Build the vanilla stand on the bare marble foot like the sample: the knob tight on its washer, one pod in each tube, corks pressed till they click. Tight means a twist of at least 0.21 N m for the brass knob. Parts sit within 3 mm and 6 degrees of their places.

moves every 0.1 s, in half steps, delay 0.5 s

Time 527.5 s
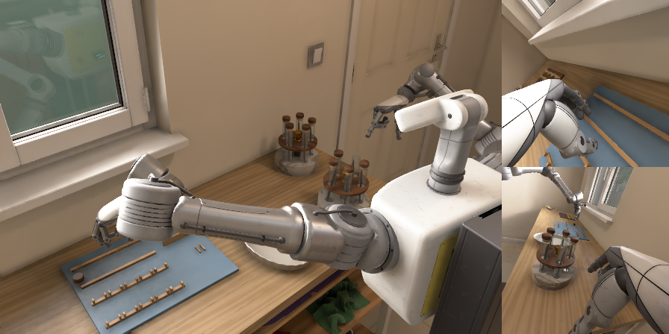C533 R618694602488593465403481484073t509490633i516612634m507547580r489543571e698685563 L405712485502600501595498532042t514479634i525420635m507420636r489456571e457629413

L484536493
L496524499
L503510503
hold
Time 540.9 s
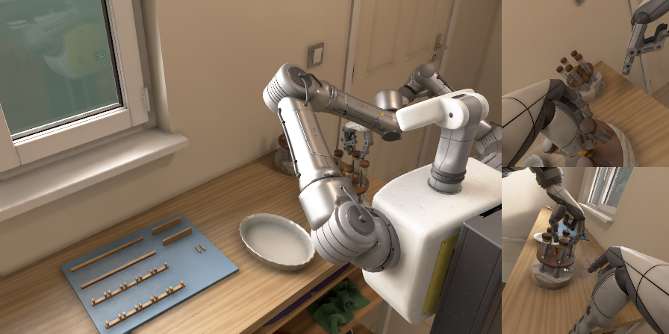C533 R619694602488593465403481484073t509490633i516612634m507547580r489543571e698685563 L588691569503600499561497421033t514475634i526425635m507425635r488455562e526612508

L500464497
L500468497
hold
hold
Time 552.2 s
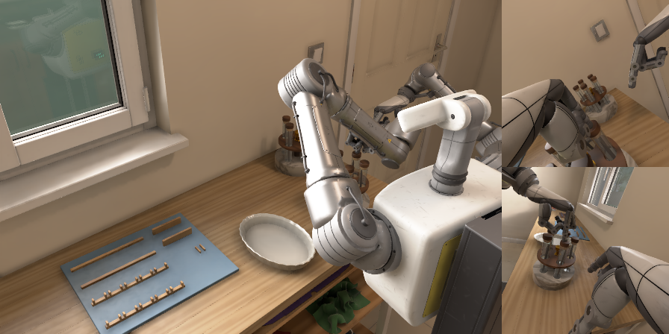C533 R619694601488593465403481483073t509490633i516612634m507547580r489543571e697685563 L588689567487593534558535427000t522453587i518448635m506453580r489457571e535609509

L494498500e500492494
L490476499
L465468502
L439472502i500499500
L431494502
L441508503i500499500
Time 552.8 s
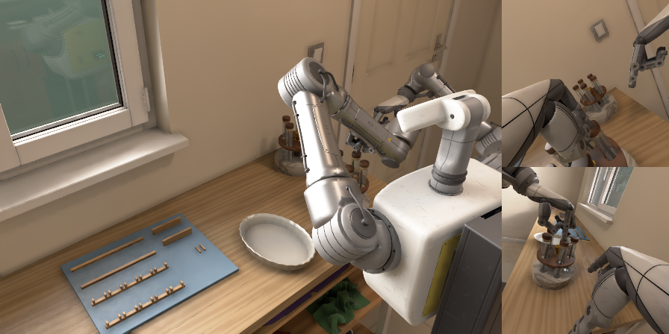C533 R619695602488593465403481484073t509490633i516612634m507547580r489543571e697685563 L588689568487594533558534426000t522453587i519449634m506453580r489457571e535608508

L463514503i500499500e479508499
L489516500
L500516497i500499500
L501518496
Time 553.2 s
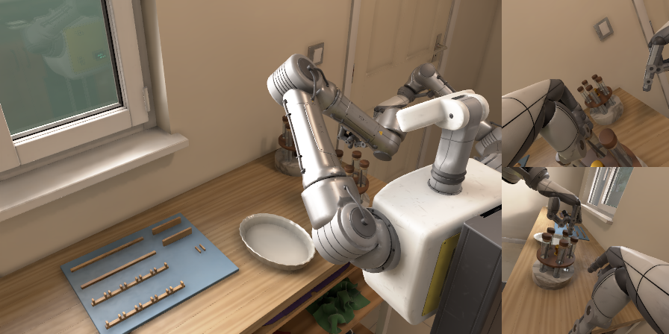C533 R618694601488593465403481483073t509490633i516612634m507547580r489543571e697685563 L576685569488594532558533426000t522453587i519451634m506453580r489457571e525605504

L499520496
L499528496i500499500
L497536497
L497542500
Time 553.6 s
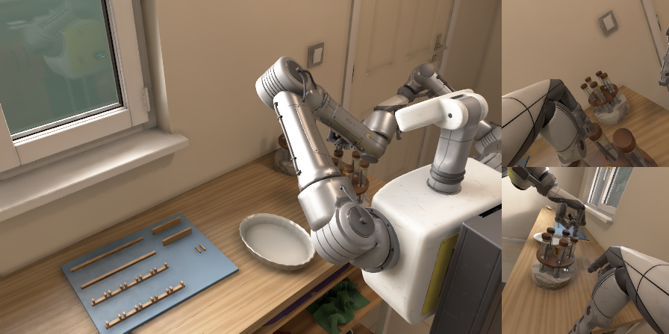C533 R619694602488593465403481484073t509490633i516612634m507547580r489543571e698685563 L574688570487594532558533426000t522453587i519451633m506453580r489457571e522607504

L497540500i499499500
L496540499
Li499499500
hold
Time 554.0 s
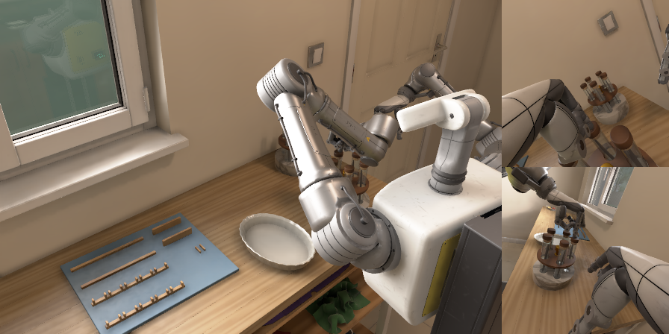C533 R619694601488593465403481483073t509490633i516612634m507547580r489543571e697685563 L574689569487593534558534427000t522453587i519450634m506453580r489457571e522608505

L496540499i499499500
Li499499500
Li499498500
hold
L496534499
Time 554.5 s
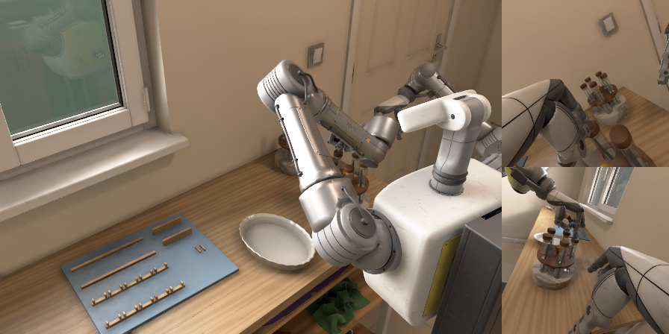C533 R619694601488593465403481483073t509490633i516612634m507547580r489543571e697685563 L574689569487593534558535427000t522453587i519449634m506453580r489457571e522609505

L496524499i499498500
L494502497e500494497
L494478494e497480489
L486470472e484474479
L474470441i499498501e470472471
L468488430i500499500
L470504437
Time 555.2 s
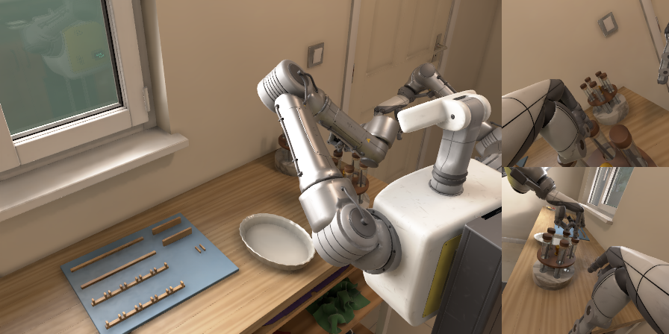C533 R619694602488593465403481484073t509490633i516612634m507547580r489543571e697685563 L574689569487593533558534426000t522453587i519448634m506453580r489457571e522608505

L481514462
L493516484
L499518496
L500520497
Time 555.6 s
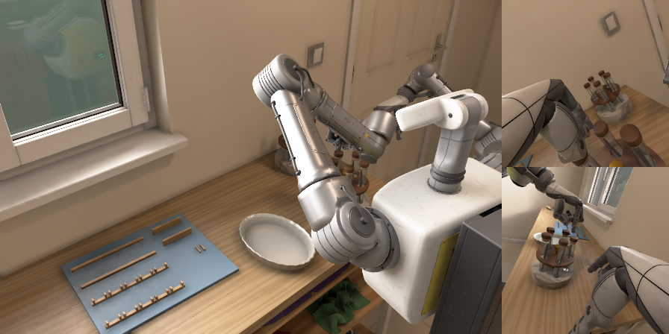C533 R619694601488593465403481483073t509490633i516612634m507547580r489543571e698685563 L569685561488594532558533426000t522452587i519449634m506453580r489457571e517602499

L499520496
L499526496i499496502
L499534496e507520516
L499540499
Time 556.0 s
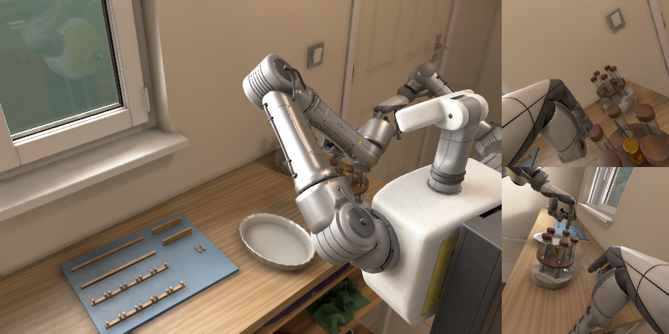C533 R618694602488593465403481484073t509490633i516612634m507547580r489543571e698685563 L567687556488594532558533426000t522452587i519449634m506453580r489457571e515604499

L494540500i500501500
L492540503
Li501505498
Li501507498
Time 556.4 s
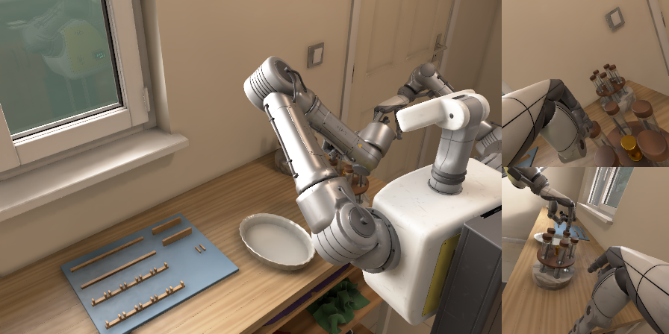C533 R619694601488593465403481483073t509490633i516612634m507547580r489543571e697685563 L567689556487593533558534426000t522452587i518446635m506453580r489457571e515605501

hold
hold
Li501505498
Li501506498
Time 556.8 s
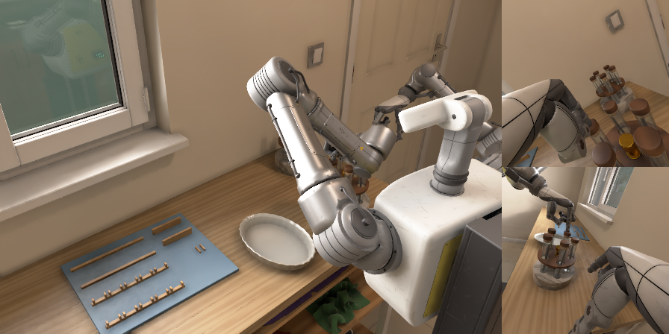C533 R619694601488593465403481484073t509490633i516612634m507547580r489543571e697685563 L568689556487593535558536427000t522452587i518444636m506453580r489457571e516605501

L494534500i501508497
L494526500i501507498
L494510500i501508497
L496486499i501508497
L513472484e508476489
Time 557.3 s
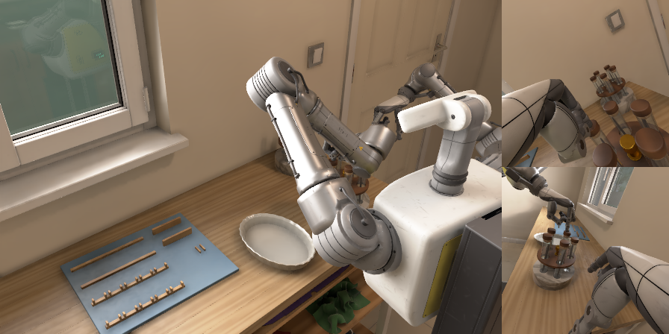C533 R619694601488593465403481483073t509490633i516612634m507547580r489543571e697685563 L567689556486593535558536427000t522452587i518445635m506453580r489457571e516605501

L538468462i500501500e532470496
L553482446i499496502e548478505
L551502449i500497501
L534514466i499497501
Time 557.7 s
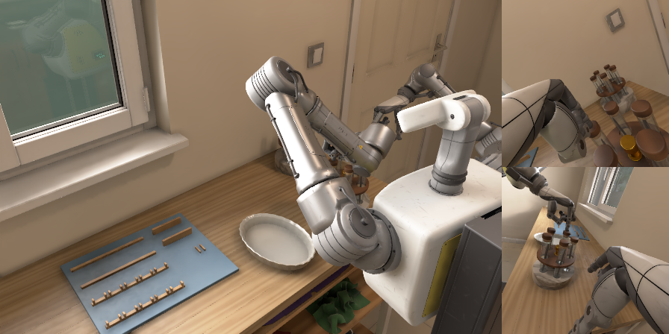C533 R619695602488593465403481484073t509490633i516612634m507547580r489543571e697685563 L567689556487594533558534426000t522452587i519450634m506453580r489457571e515604500

L514516483i500498501
L501516493i500498501
L499518496i500499500
L500520497
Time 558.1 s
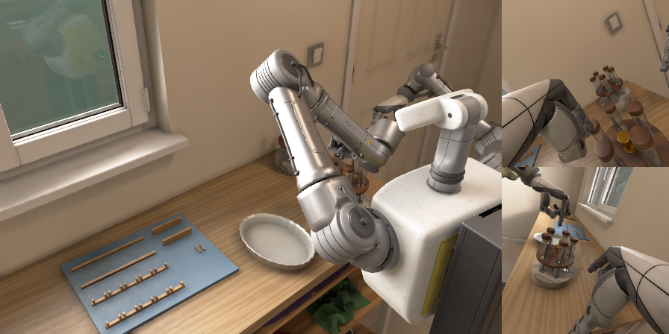C533 R619694601488593465403481483073t509490633i516612634m507547580r489543571e698685563 L574685549487594532558533426000t522452587i519450634m506453580r489457571e523600500

L500522497
L500530497
L499536499
L496538499
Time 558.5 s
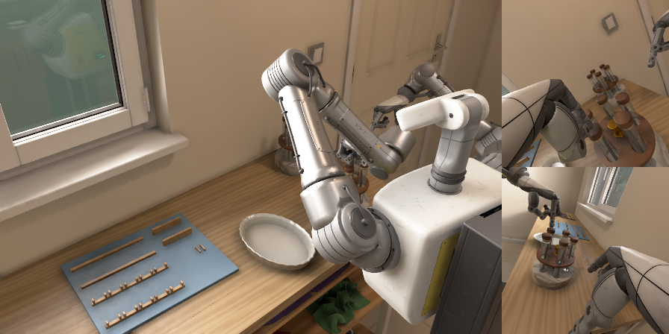C533 R618694602488593465403481483073t509490633i516612634m507547580r489543571e697685563 L577688546487594532558533426000t522452587i519449634m506453580r489457571e525602502

L496538499i499500500
hold
L494538500i500501500
hold
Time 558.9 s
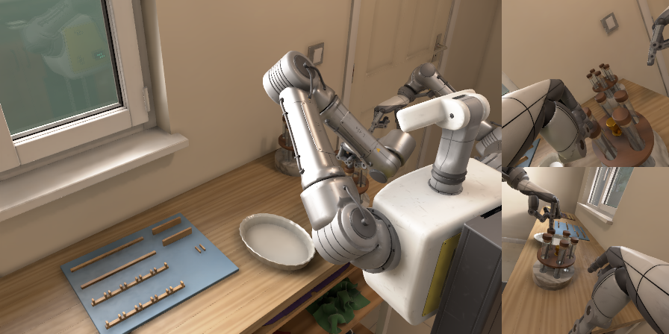C533 R619694601488593465403481484073t509490633i516612634m507547580r489543571e697685563 L578689546487593534558535427000t522453587i519448635m506453580r489457571e526603503

L493538501i500503499
Li500503499
Li501504499
L493536501
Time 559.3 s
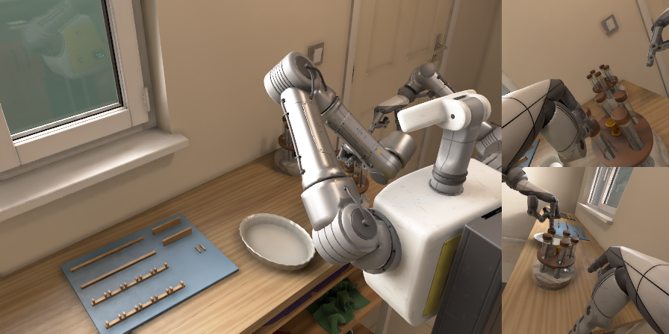C533 R619694601488593465403481484073t509490633i516612634m507547580r489543571e697685563 L578689546487593534558535427000t522452587i518446635m506453580r489457571e527603503

L493528501
L493514501i501507498e497502500
L494492503
L506474506i501506498
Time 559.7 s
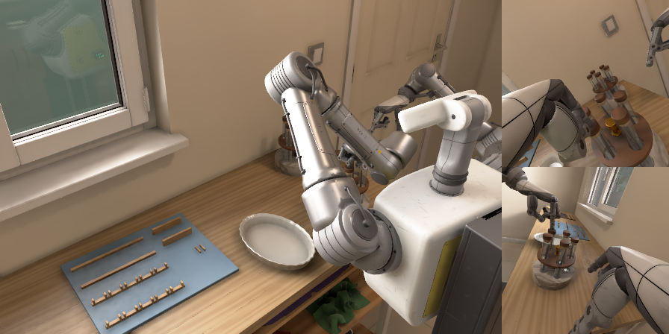C533 R619694601488593465403481484073t509490633i516612634m507547580r489543571e697685563 L579689546486593535558536427000t522452587i518444636m506453580r489457571e527603503

L534468517
L560478525i500499500
L564498529i499498501e558510521
L550510524i499497501
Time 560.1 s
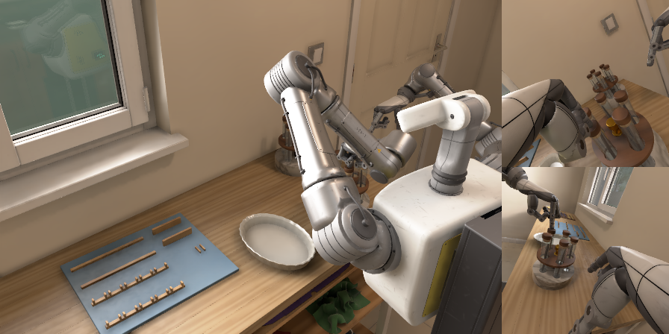C533 R618695602488593465403481484073t509490633i516612634m507547580r489543571e697685563 L578688547487594532558533426000t522452587i519450634m506453580r489457571e526602502

L524514513
L504516501
L497518497
L499520496
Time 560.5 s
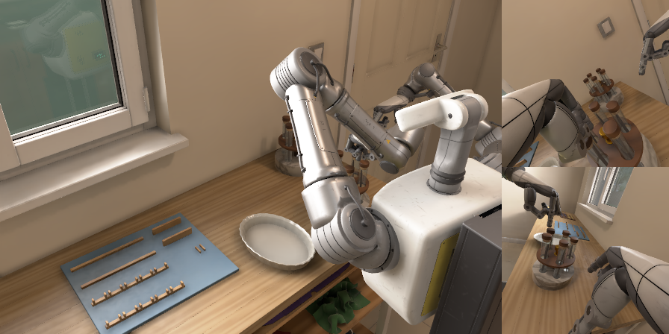C533 R619694602488593465403481483073t509490633i516612634m507547580r489543571e698685563 L587685551487594531559533426000t522452587i519450634m506453580r489457571e534601504

L501522496
L500530497
L499536499
L496540499
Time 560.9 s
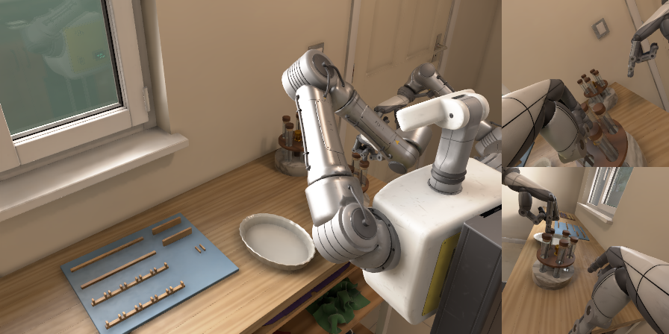C533 R618694602488593465403482483073t509490633i516612634m507547580r489543571e697685563 L590688553487594532559533426000t522452587i519448635m506453580r489457571e537603506

L496540499i501506498
hold
hold
hold
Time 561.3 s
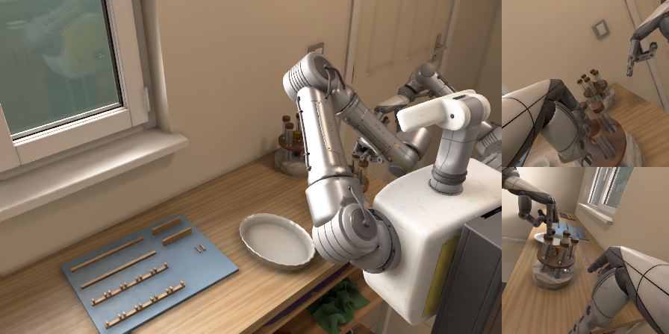C533 R619694601488593465403481484073t509490633i516612634m507547580r489543571e697685563 L591689553487593534558535427000t522452587i518443636m506453580r489457571e538605507

Li502509497
Li502510497
L493536501i502511497
L494528503i502512496
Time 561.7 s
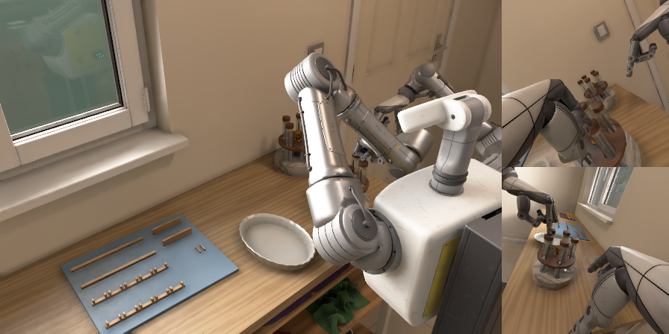C533 R619694601488593465403481484073t509490633i516612634m507547580r489543571e697685563 L591689553486593535558536427000t522452587i517441636m506453580r489457571e539605507

L496510501i502514495
L496488499i502512496e491486492
L496462493496496499500i502509496
L494436483499486499500
L488432469500474500500i499498501
L480450458500460500500i498492504e538450467
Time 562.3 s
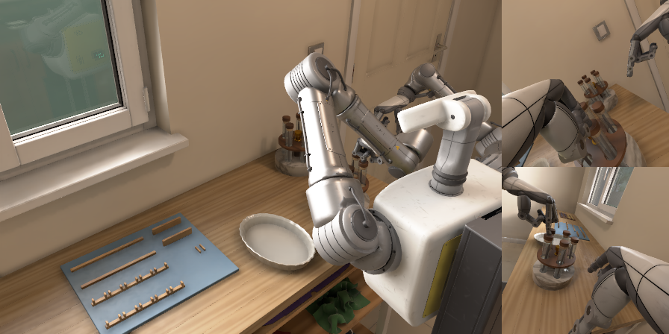C533 R618695602488593465403481484073t509490633i516612634m507547580r489543571e697685563 L591689553486593533558535426000t522453587i519450634m506453580r489457571e538605507

L474466455499450501500i498492503e565436457
L476472454500446500500e562448463
L480476458500454500500e531484488
L481484468499466501500e507508507
